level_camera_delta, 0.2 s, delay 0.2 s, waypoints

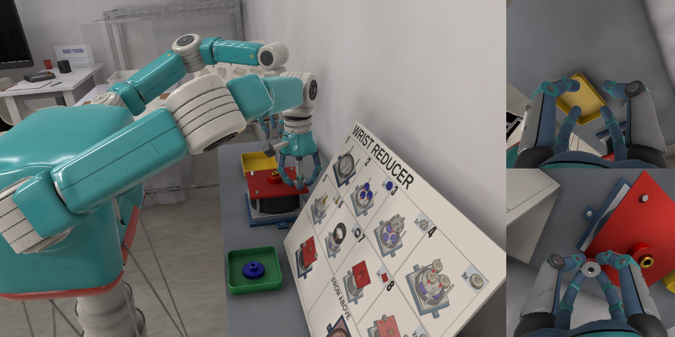R 76 415 781, 0 100 1, 9 -1 100, 24, tips 0 -18 124, 19 0 124, 0 19 124, -18 0 124. L 42 399 1106, 0 100 0, 97 0 26, 44, tips 0 29 123, 28 0 123, 0 -29 124, -29 0 123. Base. Camera 510, -3 43 90, 100 8 0

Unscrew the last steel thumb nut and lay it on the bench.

R500500500500396500481t500532476i460500465m500458463r540500463 L500500500500499500499t500500500i501500500m500500500r500500500 B501500500
